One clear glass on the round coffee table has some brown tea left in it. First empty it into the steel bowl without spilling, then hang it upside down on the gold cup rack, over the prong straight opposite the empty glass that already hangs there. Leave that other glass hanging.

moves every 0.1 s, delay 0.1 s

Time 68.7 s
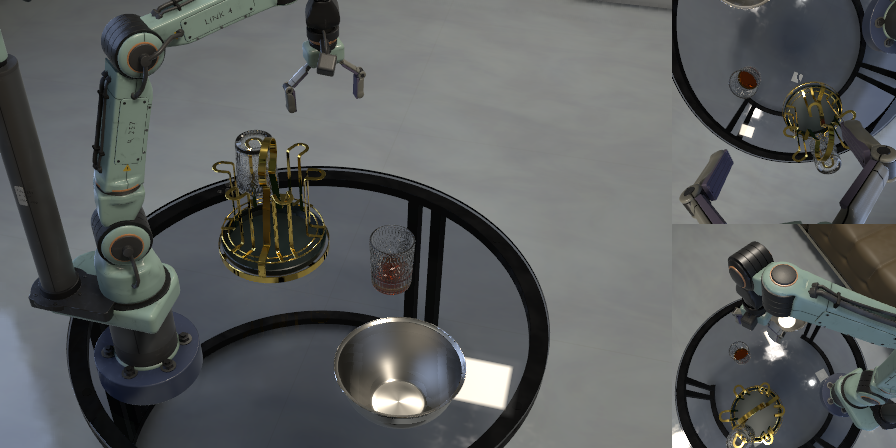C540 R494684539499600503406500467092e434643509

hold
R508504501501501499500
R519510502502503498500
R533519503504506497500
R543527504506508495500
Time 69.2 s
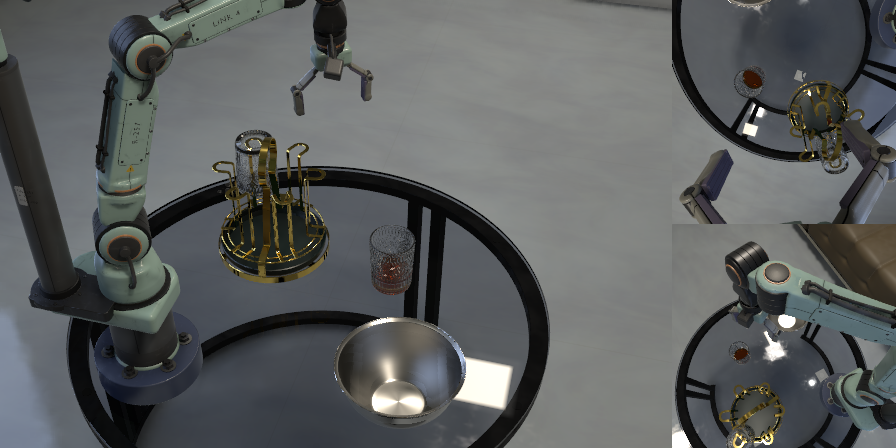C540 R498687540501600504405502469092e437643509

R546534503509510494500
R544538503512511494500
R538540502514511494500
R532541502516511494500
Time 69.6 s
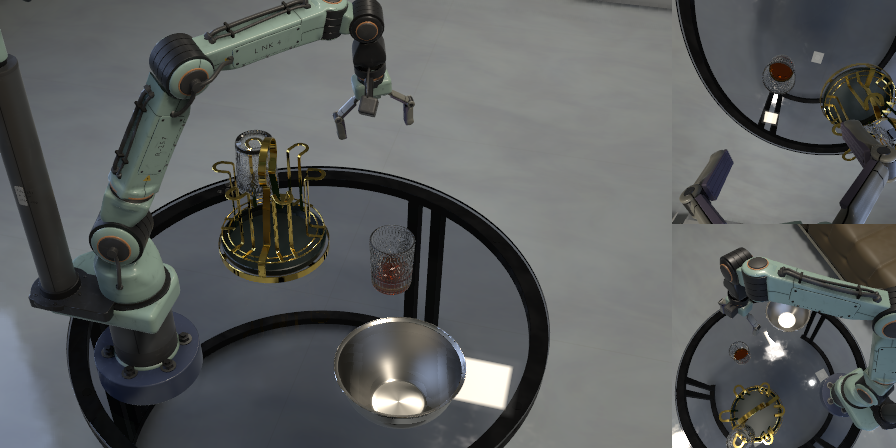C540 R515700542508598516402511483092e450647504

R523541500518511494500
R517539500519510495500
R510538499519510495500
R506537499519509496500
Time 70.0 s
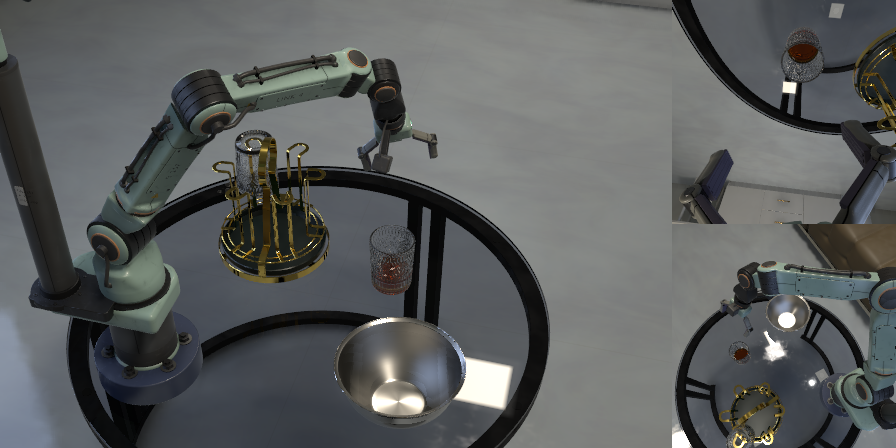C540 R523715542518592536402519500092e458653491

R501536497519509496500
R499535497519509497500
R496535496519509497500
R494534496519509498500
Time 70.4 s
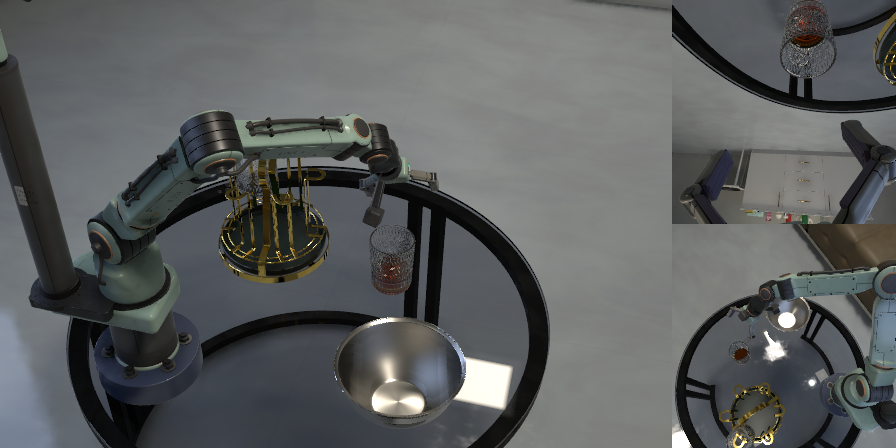C540 R524728541526580555404520517092e461659478

R491533496519509498500
R490533496519509498500
R488532495519509498500
R487532495519509499500
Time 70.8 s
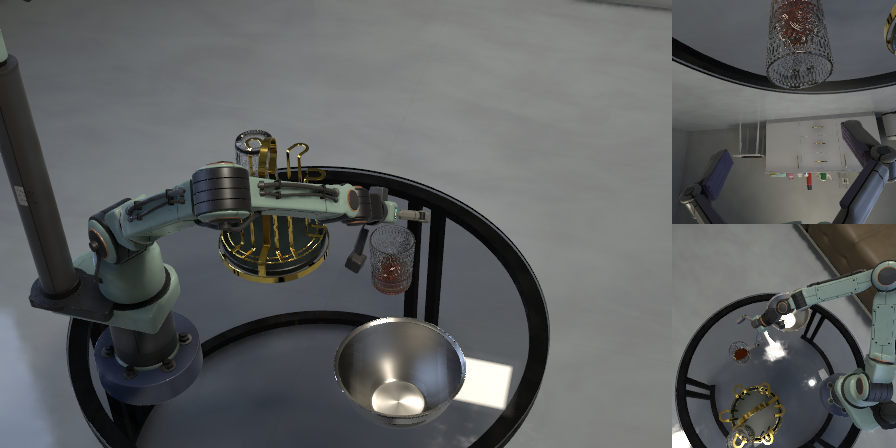C540 R521741540535563569407516533092e464669466

R486532495519509499500
R484532495519508499500
R485529495518507499500
R487524496515506500500
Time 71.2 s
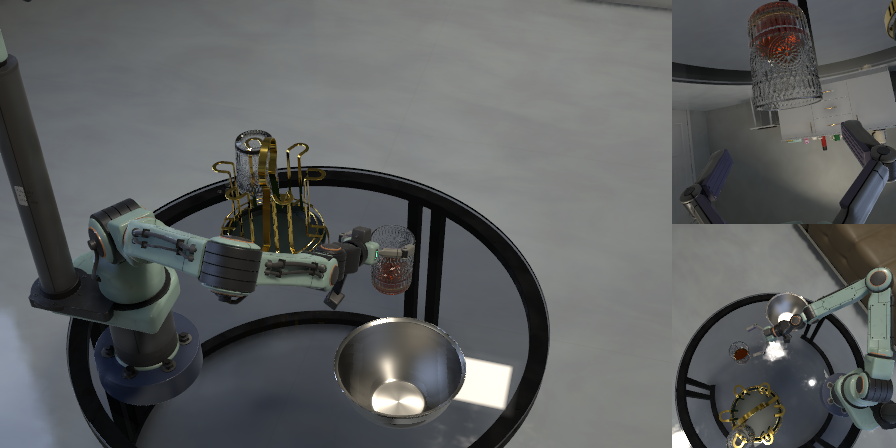C540 R515753538544544578411506546092e467687453

R491516497510505500500
hold
hold
hold
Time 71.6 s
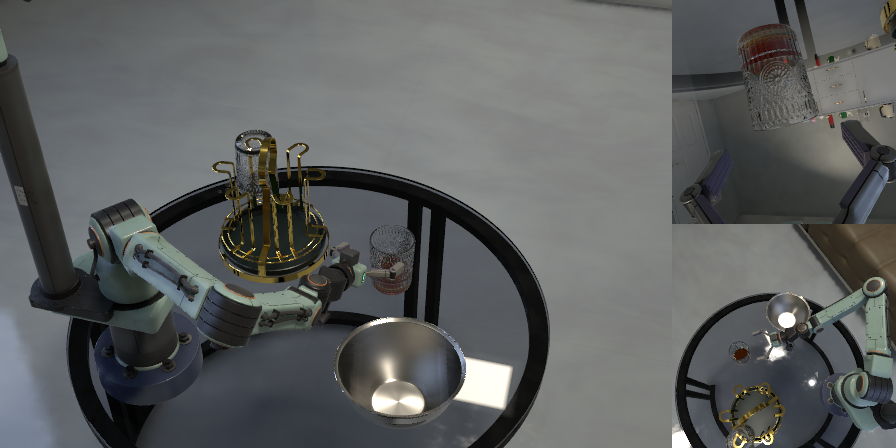C540 R512758537548535580414500551092e465701447

R502506505500502500500
R505512510500505500500
R509518514500508500500
R511520516500509500500
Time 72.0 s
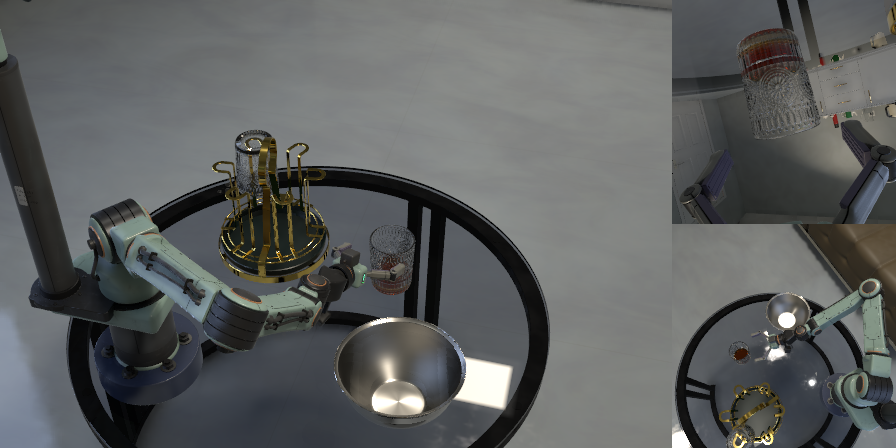C540 R513761539551535579416500555092e467704448

R511521516500509500500
R510521516500508500500
R510519514500507500500
R510517513
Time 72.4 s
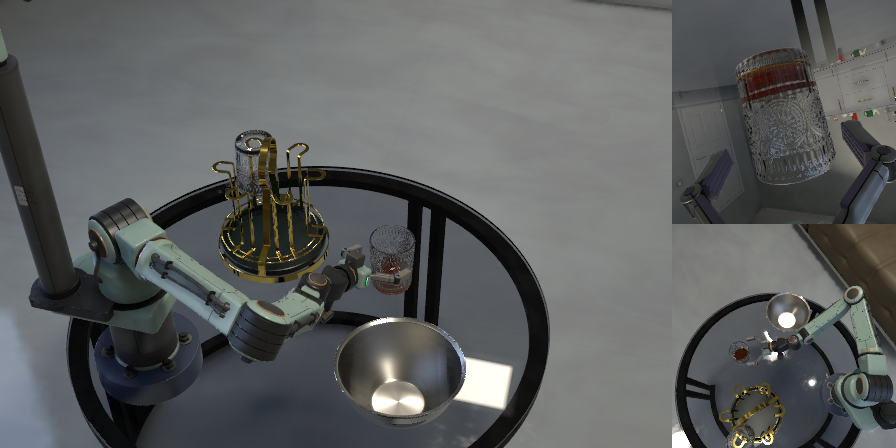C540 R517769545560535572423500564092e473714453

R510514512500502500500
R510513511
R508510510
R506507507
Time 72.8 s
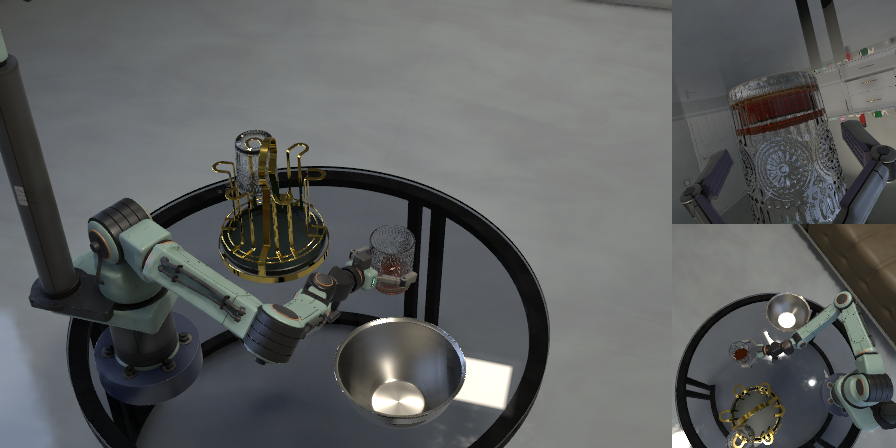C540 R521774550562535571425500566092e477721458

R503503504
hold
R501500500
R500500500500500500464
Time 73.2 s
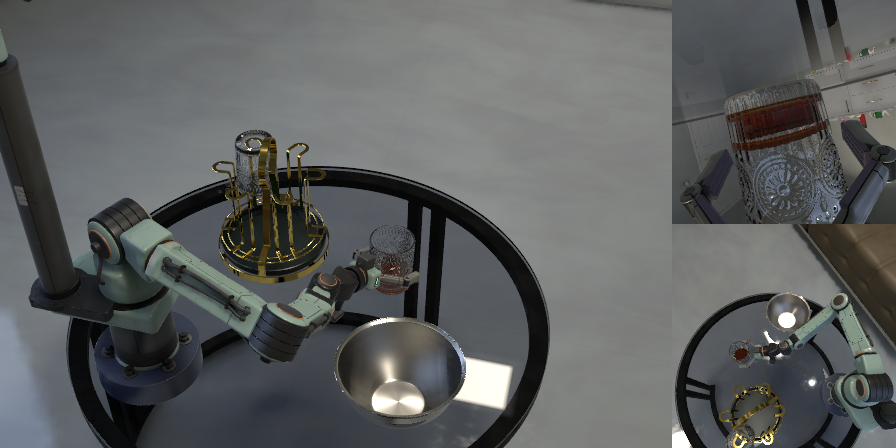C540 R522775551561535571425500566092e479723460

hold
hold
hold
hold
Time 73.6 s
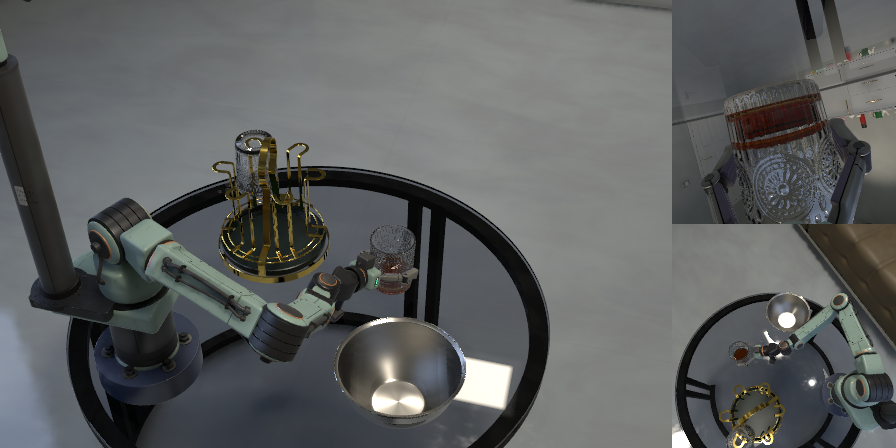C540 R522775551561535571425500566074e479723460

hold
hold
hold
R502492495
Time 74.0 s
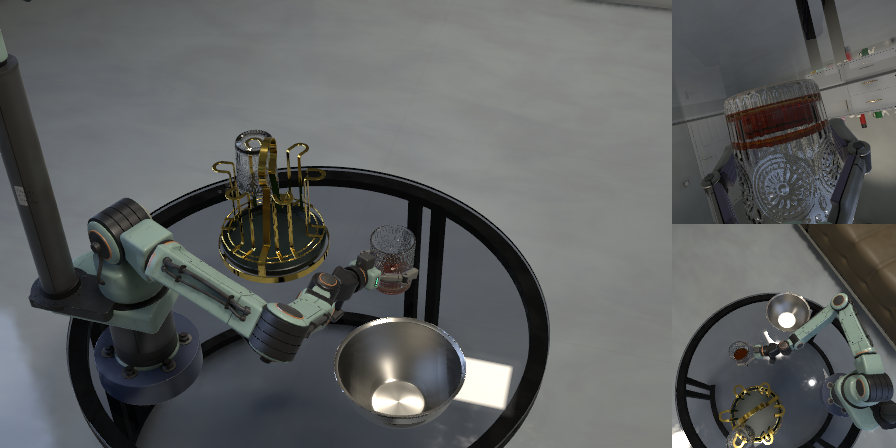C540 R522775551561535571425500566074e479723460

R503483489500499500500
R506469480500497500500e489468484
R507462473500496500500
R509458465500495499500
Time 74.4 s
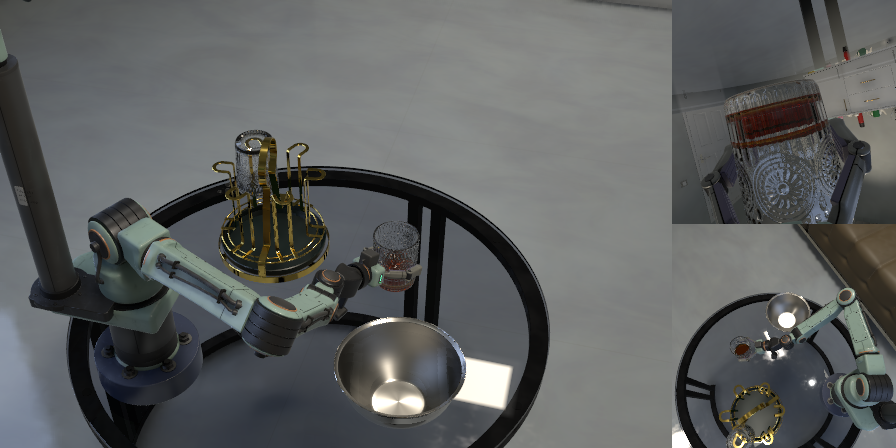C540 R524768546560535572423500564074e477717457

R509460460499494499500
R509464456496494497500
R509468453493494494500
R507473452490494491500
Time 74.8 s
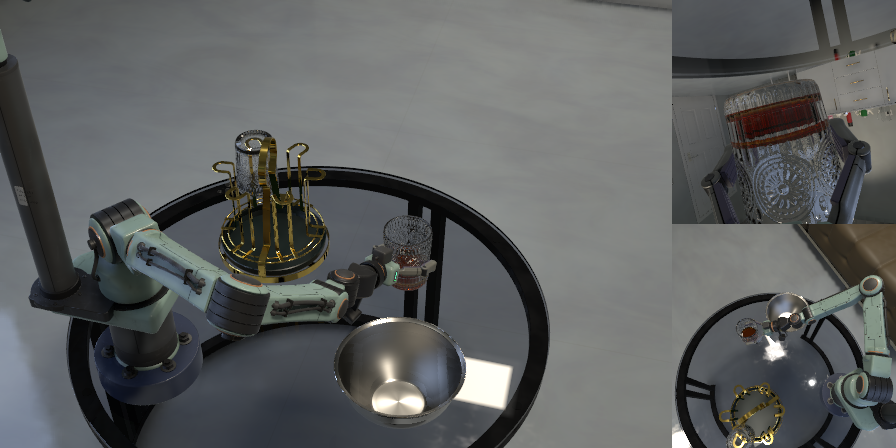C540 R527754531555536575419504558074e468699449

R506478452489494489500
R504483453487494487500e475482492
R503487453487494486500
R501490454486495486500
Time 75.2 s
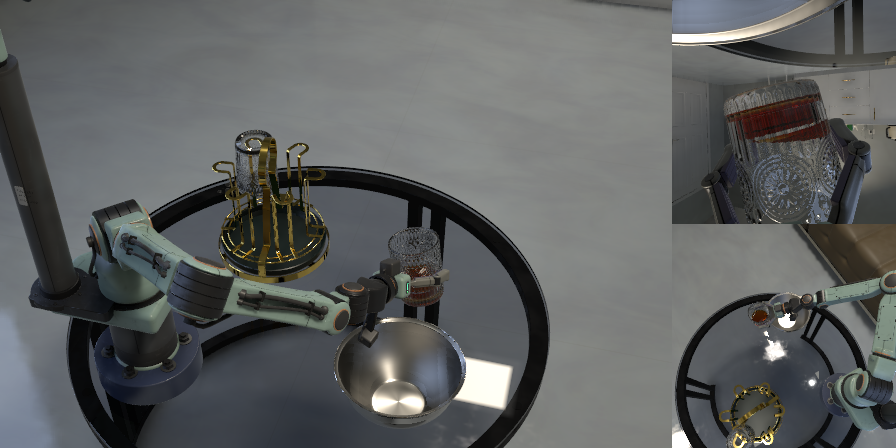C540 R530746513555538574416525549074e458689446

R500494454486495486500
R499496455487495485500
R498499454487494485500
R496500454487494485500
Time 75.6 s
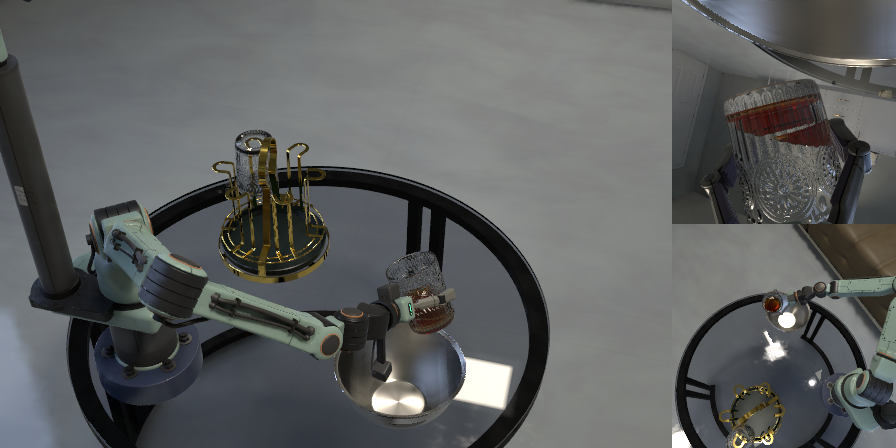C540 R531744496558539572421548537074e451685443

R496502455488495486500
R496503461490496488500
R497503469492496490500
R498501482495498494500
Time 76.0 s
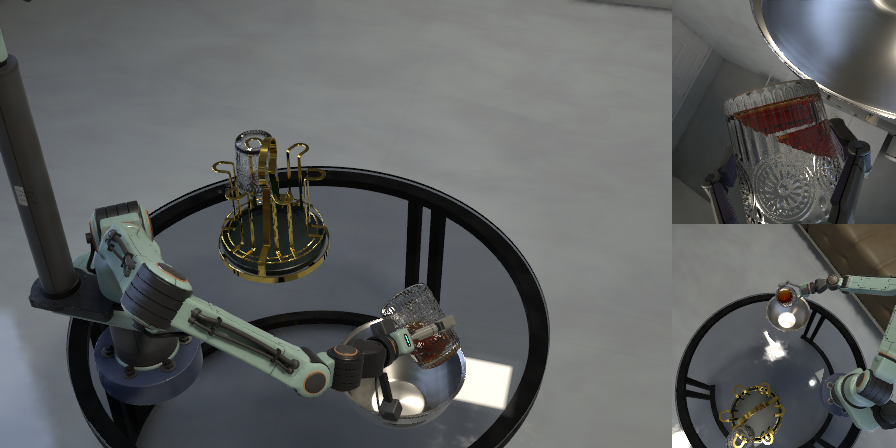C540 R530745480560539570429566524074e446686440

R499500492
R500500498499500500500
R500500500
hold
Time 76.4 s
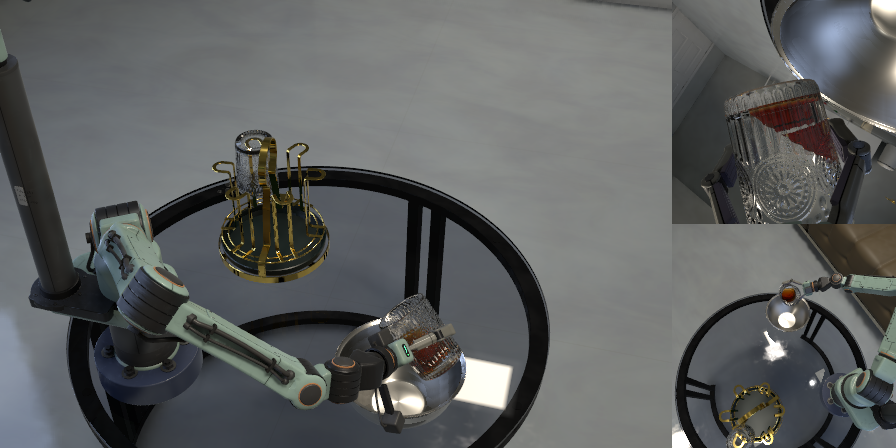C540 R530745476561539570431570521074e445687439

hold
hold
R500502500497499496500
R500506499493499493500
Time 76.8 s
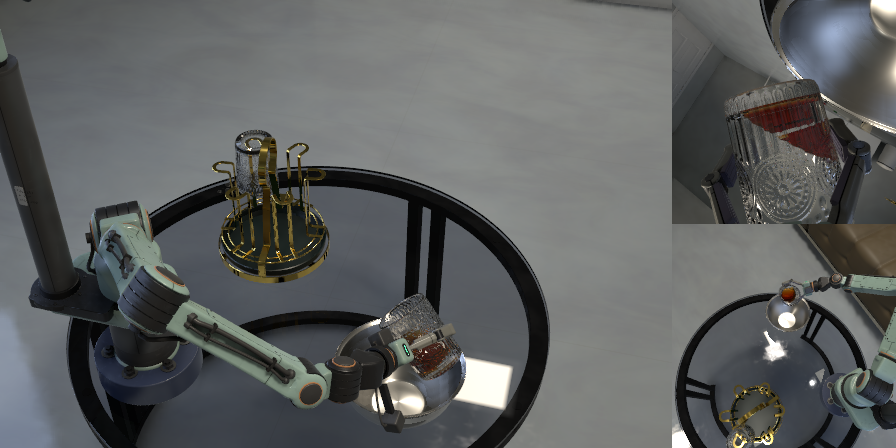C540 R530745476561539569431570521074e445687440

R500510499489498489500
R501512500486497487500
R500513501485497486500
R500513501486497486500
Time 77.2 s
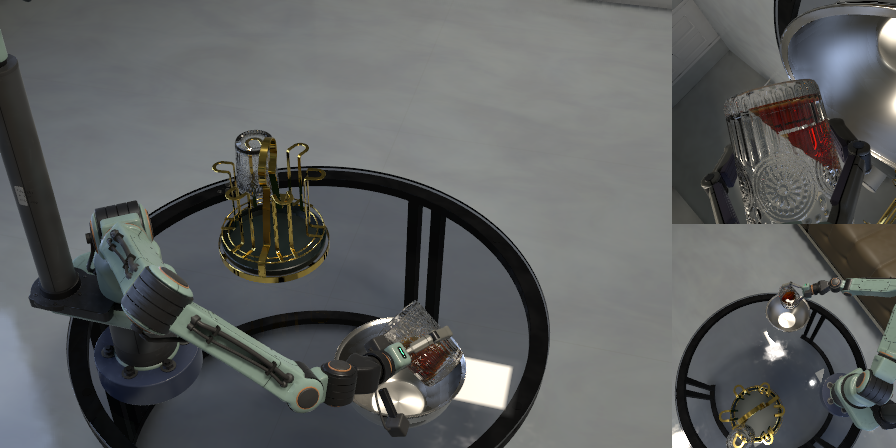C540 R530749476564539566443582508074e446687440

R499511501487497488500e501506498
R499510501488496489500
R499507502490497490500
R499505503492497490500
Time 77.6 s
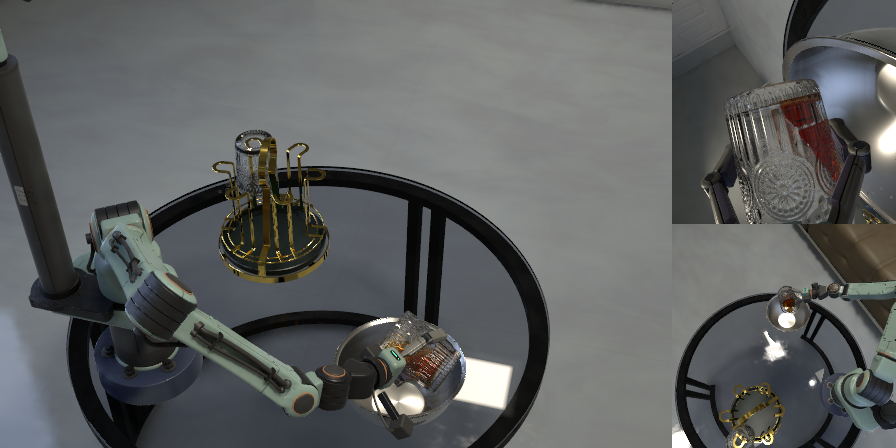C540 R530754477568538562457590492074e447689439

R499503503493497489500
R498502503493496489500
R498501503493496489500
R498501504493497489500
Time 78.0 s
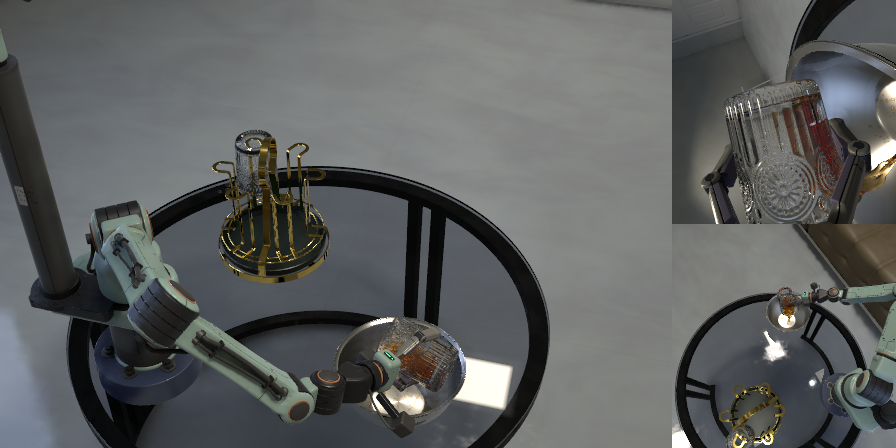C540 R529755478571533562471594482074e448691439

R498502504494497489500
R497502504494497488500
R496501504493496488500
R496499504492496487500
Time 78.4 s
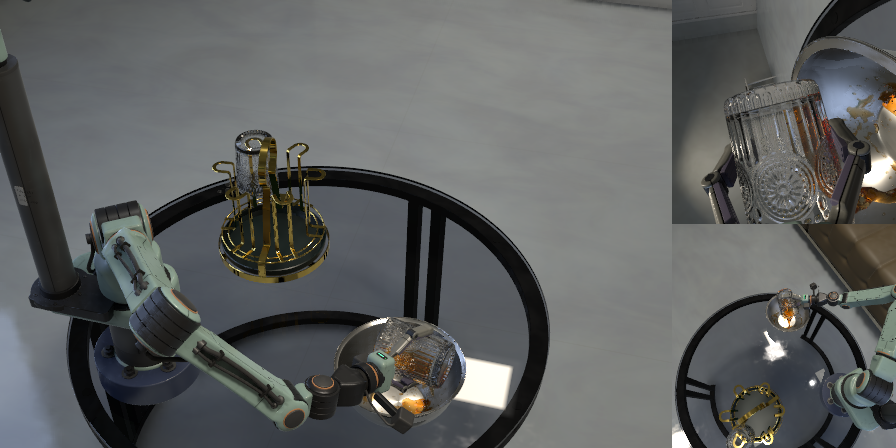C540 R528756479573527563487596474074e448694438

R496496505492496485500
R496493506492495483500
R495490506492495481500
R495487506491495481500
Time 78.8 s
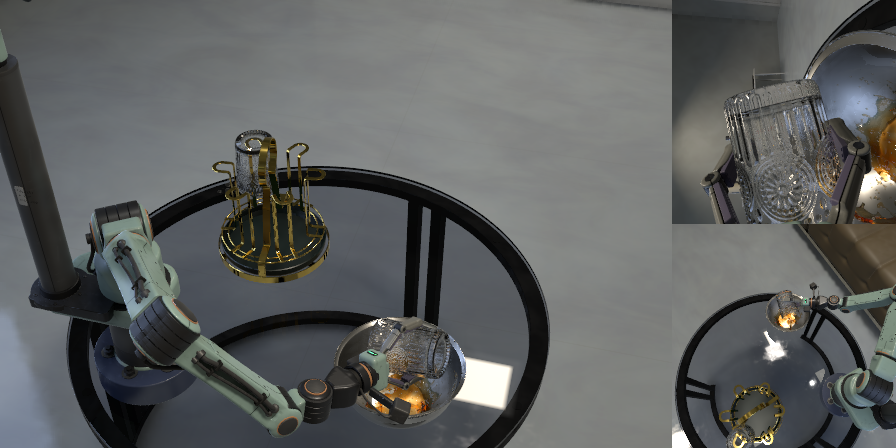C540 R527754481574518565509593464074e448697437

R496485506491495481500
R496483505491495481500e496505497
R496482504491495481500
R496481504491496481500
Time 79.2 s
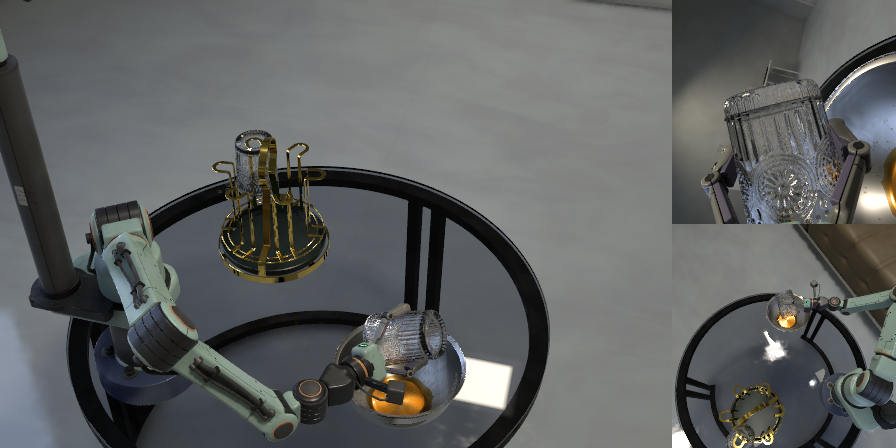C540 R525749483573506568534583456074e447699436

R496481505491496481500
R496481505491496480500
R495481504491496480500
R495482504491496481500
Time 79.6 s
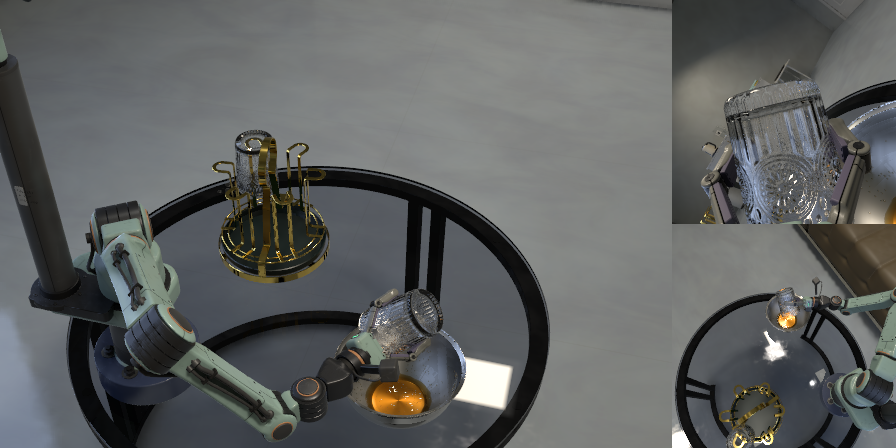C540 R523742485569495572556566450074e446700436

R494483504491497481500
R494483505490497481500
R493485505490497481500
R493486505490497481500
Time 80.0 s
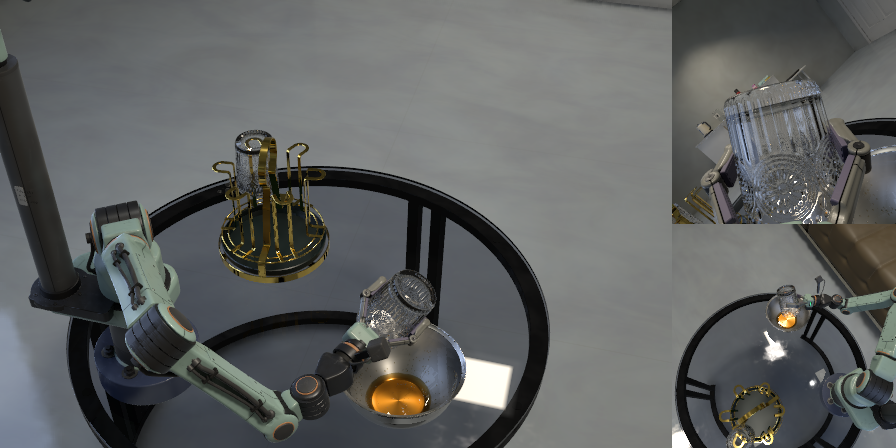C540 R521735486564487576572543446074e446699436

R493489505492498483500
R494492504494498487500
R496496503496499492500
hold
